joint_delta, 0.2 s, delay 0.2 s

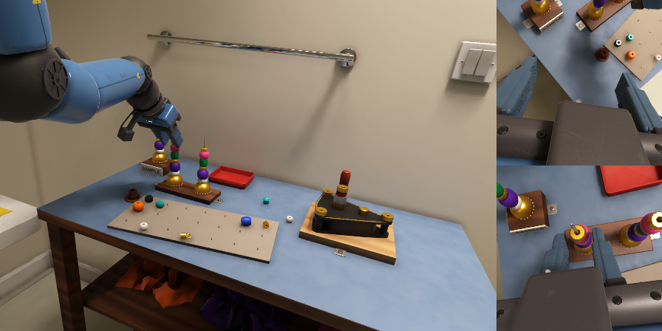R joints -22 4 88 -15 -54 24, 575 -62 150, 64 4 -76, 6 -100 0, 30. L joints 1 -11 119 28 -80 -43, 465 120 238, 45 -45 -77, -70 -71 0, 94. Torso joints 823. Camera -67 -547 399, 86 35 -36, 41 -91 10

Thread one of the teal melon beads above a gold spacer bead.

R499406499476591536500 L500501498500500500500
